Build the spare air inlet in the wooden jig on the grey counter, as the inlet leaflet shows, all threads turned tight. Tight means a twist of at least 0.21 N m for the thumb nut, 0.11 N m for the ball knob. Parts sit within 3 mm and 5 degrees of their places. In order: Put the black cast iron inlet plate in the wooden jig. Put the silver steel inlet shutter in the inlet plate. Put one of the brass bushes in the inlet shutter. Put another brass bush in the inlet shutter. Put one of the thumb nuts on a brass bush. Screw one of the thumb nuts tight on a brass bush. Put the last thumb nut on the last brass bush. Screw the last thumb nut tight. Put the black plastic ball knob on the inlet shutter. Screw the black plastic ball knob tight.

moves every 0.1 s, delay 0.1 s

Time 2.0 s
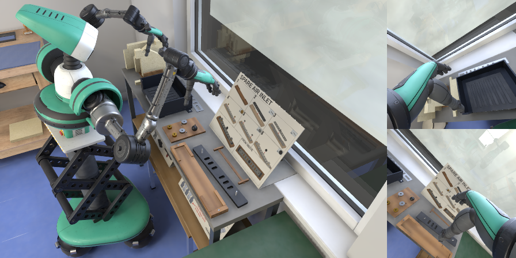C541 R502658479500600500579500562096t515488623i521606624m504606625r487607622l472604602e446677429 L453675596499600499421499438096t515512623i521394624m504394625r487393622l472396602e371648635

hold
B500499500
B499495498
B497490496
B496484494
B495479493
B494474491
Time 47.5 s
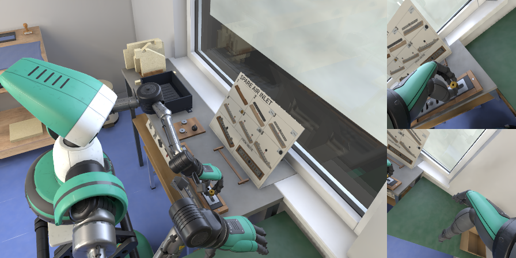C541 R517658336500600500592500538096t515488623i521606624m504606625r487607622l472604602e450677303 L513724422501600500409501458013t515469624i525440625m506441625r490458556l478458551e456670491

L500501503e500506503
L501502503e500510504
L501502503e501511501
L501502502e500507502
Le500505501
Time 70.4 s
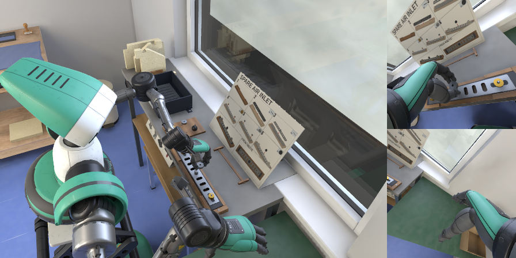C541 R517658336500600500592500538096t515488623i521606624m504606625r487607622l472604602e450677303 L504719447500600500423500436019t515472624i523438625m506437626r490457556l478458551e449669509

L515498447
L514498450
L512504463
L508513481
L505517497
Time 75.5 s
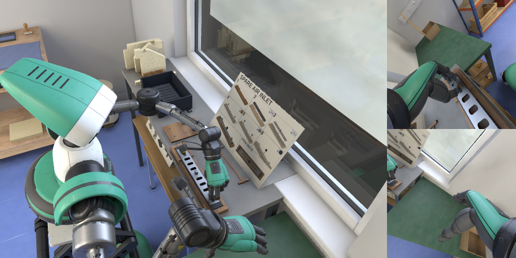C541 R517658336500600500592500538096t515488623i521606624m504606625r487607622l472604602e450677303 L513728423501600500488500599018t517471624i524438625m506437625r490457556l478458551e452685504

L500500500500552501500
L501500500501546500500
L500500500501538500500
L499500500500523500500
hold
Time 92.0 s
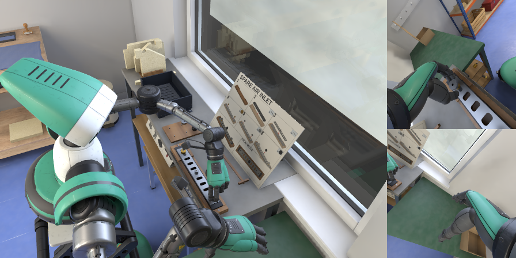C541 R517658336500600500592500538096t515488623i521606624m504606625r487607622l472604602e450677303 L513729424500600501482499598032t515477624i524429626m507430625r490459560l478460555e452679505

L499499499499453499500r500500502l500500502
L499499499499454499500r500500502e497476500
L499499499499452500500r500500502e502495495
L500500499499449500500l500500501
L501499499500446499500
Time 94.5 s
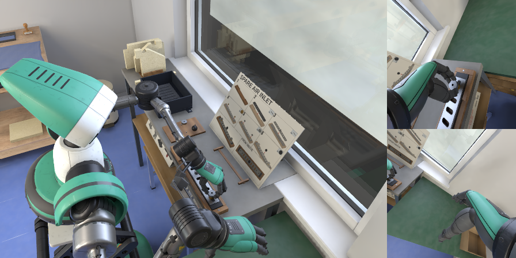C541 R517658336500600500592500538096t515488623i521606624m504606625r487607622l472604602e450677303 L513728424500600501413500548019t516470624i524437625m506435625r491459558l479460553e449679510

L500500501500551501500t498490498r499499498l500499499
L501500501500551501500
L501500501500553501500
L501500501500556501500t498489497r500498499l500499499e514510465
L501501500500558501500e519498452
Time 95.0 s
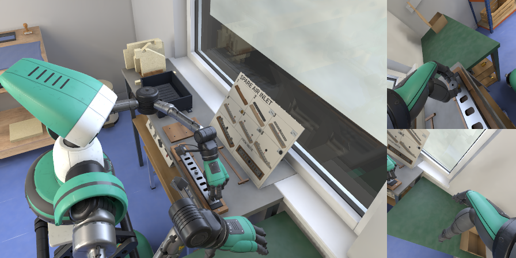C541 R517658336500600500592500538096t515488623i521606624m504606625r487607622l472604602e450677303 L513728424501600501473499596019t516470624i524437625m506435625r490458556l479459551e451686507

L500501500500557501500e519485444
L501501500500550501500
L501500500500544501500
L500500500500534501500t499494499i499503500m500504499
Lt500499500i500501500m500501500
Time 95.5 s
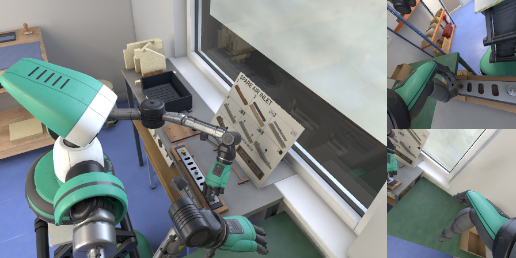C541 R517658336500600500592500538096t515488623i521606624m504606625r487607622l472604602e450677303 L513728424501600500558500581019t515470624i524437625m506435625r490457556l478458551e458682481

L500500499501501501500t500501500i500499500m500499500
L500500500501486501500t499501500i500498500m500498500e499500523
L500500500500472500500t499502500i500498500m500498500
L499500501500458500500t499502500i500498500m500497500
L499499501499448500500t500503500i500497500m500497500e485503568
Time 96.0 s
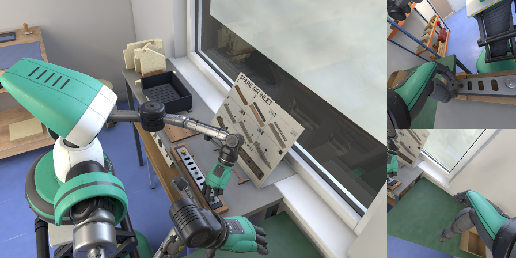C541 R517658336500600500592500538096t515488623i521606624m504606625r487607622l472604602e450677303 L514729424501600501551499586025t515473625i524434625m506433625r490457556l478458551e457682488

L499499501498444500500
L498498500498445499500t500502500r500501502l500501501
L498499499498447500500i500499500r500502506l500502505e484477536
L499499499499450500500t500501500r500502504l500501504
L500499499499453500500i499499500r500502507l501501506
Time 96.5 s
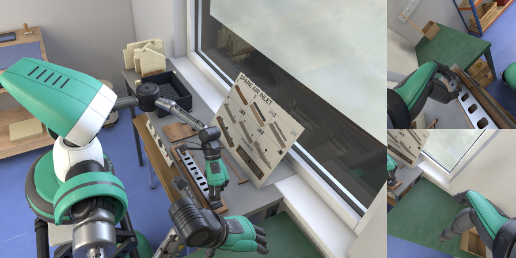C541 R517658336500600500592500538096t515488623i521606624m504606625r487607622l472604602e450677303 L513729424500600501462500592030t515476625i524431625m506430625r490458559l478460554e449674509

L499500499499455499500e496472502
L499499499499453499500r500501505l501501504e500491498
L500500500499449500500r500500502
L501498499499446500500
L501499499500444499500
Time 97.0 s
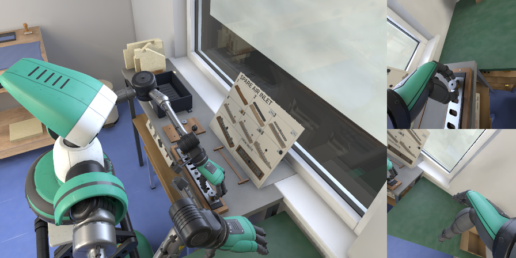C541 R517658336500600500592500538096t515488623i521606624m504606625r487607622l472604602e450677303 L513729424500600499406500535031t515476625i523430625m506430625r490460566l479461559e450667506

L500499498501444499500
L501499499501443500500e517517456
L501500500500443500500t500494500i500505500m500505500e516529453
L499501500500443501500
L498500500501455501500t500494500i500505500m500505500
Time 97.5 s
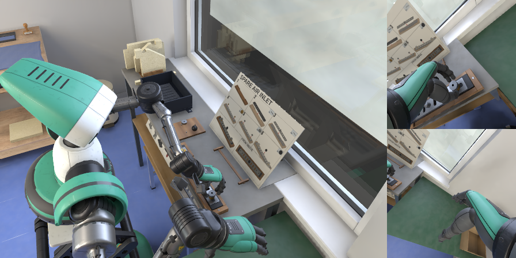C541 R517658336500600500592500538096t515488623i521606624m504606625r487607622l472604602e450677303 L514729424501600499417500444026t515474625i523433625m506433625r490460566l479461559e457674485

L498500500501475501500t500500499i500505500m500505500
Li500505500m500501500
Lt501494498i500501499m500503498
Lt501489498i499503499m500505498r500499498l500500498
L499500499500504501500t501485497i499505498m500507497r500500497
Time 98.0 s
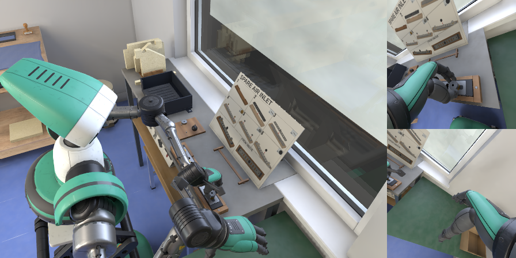C541 R517658336500600500592500538096t515488623i521606624m504606625r487607622l472604602e450677303 L513729424501600500439500421022t515473624i524437626m506435626r490460566l479461559e458676479

L499499500500521500500t501489498m500506498r500500497l501500497
L499499500500540500500r500500497
L499500501500553500500r500500497l501499497e491503549
L499500501501558500500t500489497r500500497
L499500500501560500500t500488496i499506498m500507497r500500497l500500498
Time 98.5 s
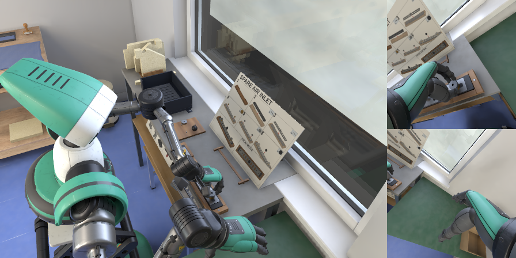C541 R517658336500600500592500538096t515488623i521606624m504606625r487607622l472604602e450677303 L513729424500600500406500465020t516470624i524436625m506435625r490460561l479460555e455676496

L499500500500560500500r500500497l500500498
L500500500500558501500l500500498
L500500501500555500500t499488497r500499498l500499498
L500500500499552500500
L500499500499551501500
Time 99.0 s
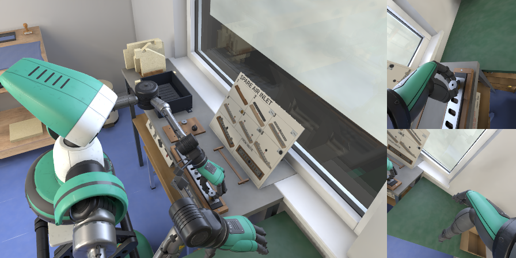C541 R517658336500600500592500538096t515488623i521606624m504606625r487607622l472604602e450677303 L513729424501600501419500559020t516470624i524436625m506435625r491459557l479460552e449681511

L500500500500551501500r499499499l500499499
L500500500500553501500
L500500501500555500500e513508470
L500500500500557500500r500498499
L500500500500558500500e519487446
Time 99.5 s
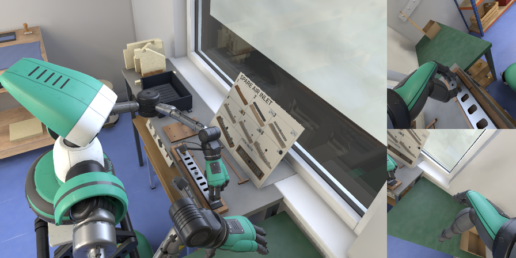C541 R517658336500600500592500538096t515488623i521606624m504606625r487607622l472604602e450677303 L513729424500600501497499600020t515470624i524436625m506435625r490458556l478459551e453687500

L500500500500552501500e516483441
L500500500501545500500
L500500500501538500500t500491498i500504499m500505499
L499500500501523500500t500497500i500501500m500501500
L499500499501506500500t500501500i500499500m500499500
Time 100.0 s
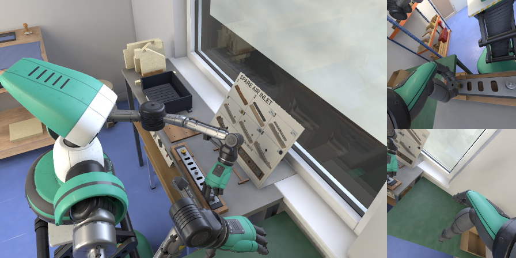C541 R517658336500600500592500538096t515488623i521606624m504606625r487607622l472604602e450677303 L513729424500600499565500576020t515470624i524436625m506435625r490457556l478459551e458682476

L500500500501490499500t500501500i500498500m500498500
L500500501501477499500i500497500m500497500e498504542
L500500501500462500500t499501500i500497500m500497500
L500500501499450500500t500503500i500496500m500497500e487503568
L499500501499444500500i500498500
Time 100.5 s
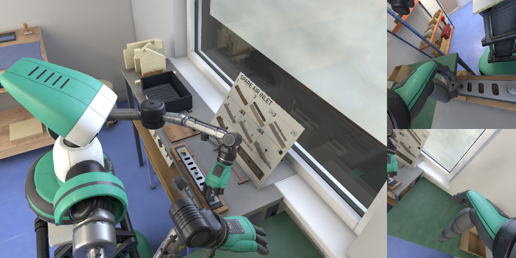C541 R517658336500600500592500538096t515488623i521606624m504606625r487607622l472604602e450677303 L513729424501600501548499588025t515473625i524434625m506432625r490457556l478459551e457682485

L499499501499444499500r500501501l500500501
L499499500499447499500i500499500r500502504l500501503e483480541
L499499499499449499500r500501503
L499499499499452499500r500502506l501502505
L499499499498454499500m500499500r500501504l500501504
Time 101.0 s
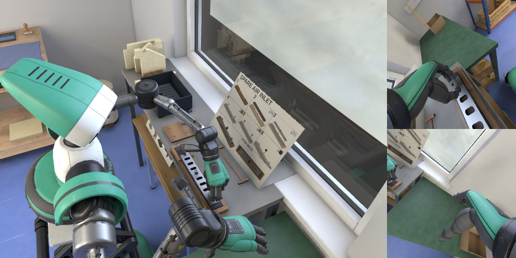C541 R517658336500600500592500538096t515488623i521606624m504606625r487607622l472604602e450677303 L513729424500600501451499587031t515476625i524431625m506430625r490458559l478460554e449672510

L499500500499454499500l500500503e498487500
L500499500499451500500r500500502l500500503e504500492
L501499499499447500500r500500502
L501499499499445499500r500500502
L500499499500444499500r500500502
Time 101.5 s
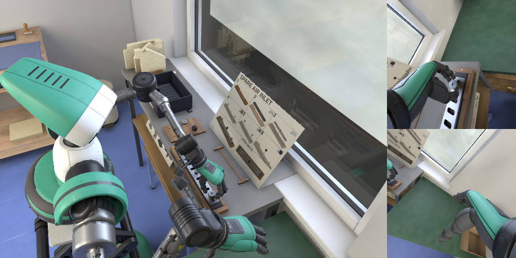C541 R517658336500600500592500538096t515488623i521606624m504606625r487607622l472604602e450677303 L513729424500600500405500532031t515476625i524430625m506429625r490460564l478461559e450669507

L501499499500443500500
L501499499500443500500t500495500i500503501m500504500e516517452
L500500499500443501500t500494500i500504501m500505500
L498501500501450501500t500494500i500505500m500505500
L498500500501469501500t500500499i500507500m500505500
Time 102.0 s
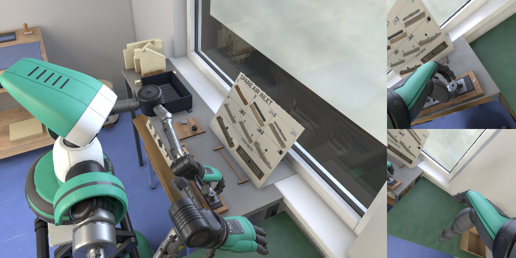C541 R517658336500600500592500538096t515488623i521606624m504606625r487607622l472604602e450677303 L513729424501600499420500440026t515473625i524432626m506432625r490460566l478461559e457673487

Li500507500m500503500
Lt500497499i499501499m500502499
Lt501491498i499502498m500503498r500500499
Lt501486497i499504497m500505497r500500497l501500497
L499500500500514501500t501486497i499507498m500506498
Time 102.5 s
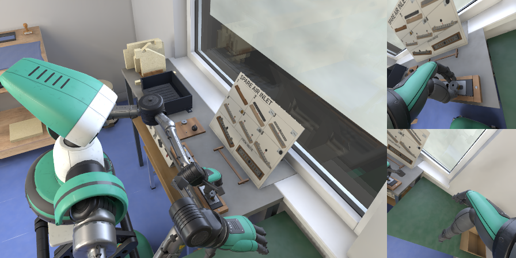C541 R517658336500600500592500538096t515488623i521606624m504606625r487607622l472604602e450677303 L513729424501600500439500421021t515471624i524436625m506434625r490460565l478461559e458674479

L499500500500535500500t500491498i499506499m500505498r500500497
L499500501500551500500r500500497l501499498e492504548
L499500501501558500500t500491498m499506498l501499498
L499500500501560500500t500490497m499507498r500500497l500500498
L499500500500560500500t500488497i499507498r500500497l500500498
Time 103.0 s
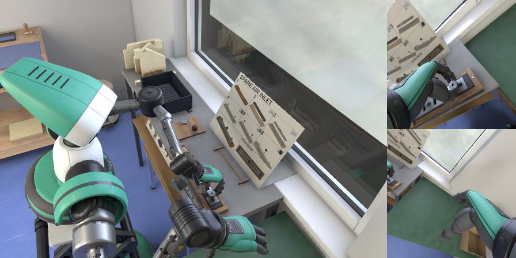C541 R517658336500600500592500538096t515488623i521606624m504606625r487607622l472604602e450677303 L513729424500600501402500479020t516470624i524436626m506435625r490460561l479460555e454676500

L499500500500558500500t500487497l500500498e484507537
L499500501500555500500r500499498l500499498
L499500500500553500500t499488497m500508497l500499498
L499500500499552501500i498507498r499499498
L499500500499551501500
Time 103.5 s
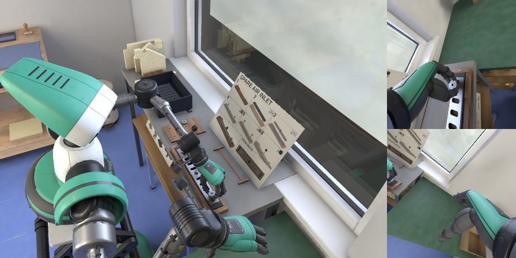C541 R517658336500600500592500538096t515488623i521606624m504606625r487607622l472604602e450677303 L513729424501600501421500562019t516469624i524437625m505434626r491459558l479459552e449679511

L500500501500551501500
L500501501500552500500i499506498r500498499l500499500e511514475
L500501501500555500500
L499501500500558500500e519495451
L499501500500556501500e518484443
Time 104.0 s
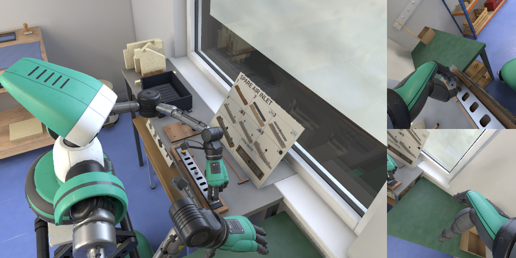C541 R517658336500600500592500538096t515488623i521606624m504606625r487607622l472604602e450677303 L513729424500600500498500600019t515470624i524437625m505435625r490457556l478458551e453686502

L500500500501551500500
L500500500501544500500t500490497i499504499m501505498
L499500500501528500500t500497499i500501499m500502499
L499500500501509500500t500501500i500499500m500499500
L500500500501491499500i500498500m499498500
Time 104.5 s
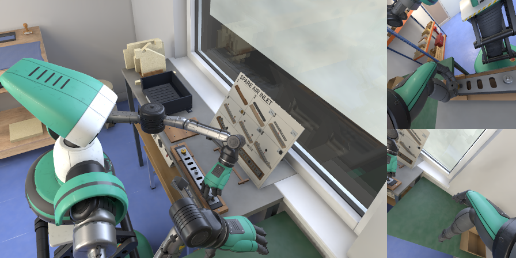C541 R517658335500600500592500538096t515488623i521606624m504606625r487607622l472604602e450677303 L513729424500600499570501572020t515471625i524438625m506435625r490457556l478458551e458681474

L500500500501479499500t500501500i500497500m500497500e498502537
L500500501500464499500t500501500i500497500m500497500
L500500501500453500500t500505499i500495500m500495500r500501501l500501501
L500500501499446500500m500497500r500501502l500500503e483498562
L499499500499445500500t500503500i500497501r500502506l500501504
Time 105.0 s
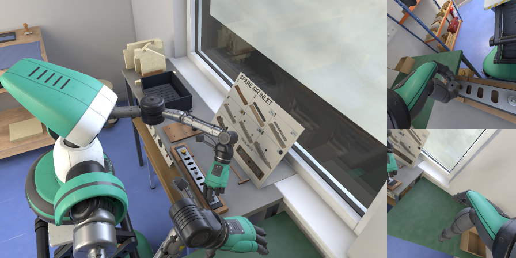C541 R517658336500600500592500538096t515488623i521606624m504606625r487607622l472604602e450677303 L513729424500600501525499597029t515476624i524433625m505430625r490458556l478459552e455682498

L499499500499446499500m501500500r500501504l501503504
L500499499499448499500t500499500i500499500r500503504l501502505e485472530
L500499499499451499500r500502503l501501503
L500499500499455499500r500501503
L500499500499455499500l500500502e497484501
